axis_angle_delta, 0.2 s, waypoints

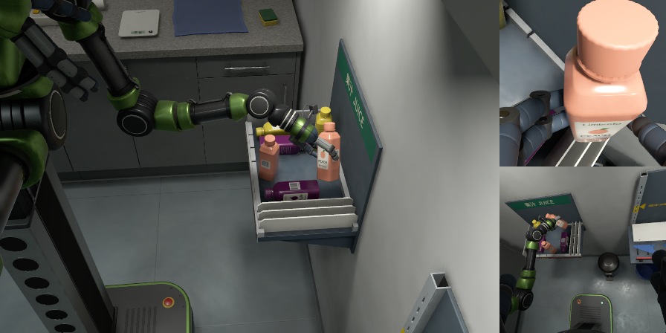R 218 -250 1704, 63 20 -75, 11 -98 -17, 126, tips 0 -75 146, 12 74 147, -12 74 147. L 690 103 1104, 60 2 -80, 54 -75 38, 45, tips 0 44 145, 12 -19 146, -12 -17 146. Base. Camera 400 -858 2090, 6 68 -73, 100 -9 0

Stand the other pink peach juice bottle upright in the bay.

right position: 0.0 0.0 0.0; rotation: -0.66 -0.65 0.38 0.1
left position: 0.1 3.5 0.5; rotation: 0.61 -0.25 -0.75 12.3; gripper: 3.0; thumb: 0.0 -2.6 -0.4; index: 0.0 2.2 -0.9; middle: 0.0 1.9 -0.8
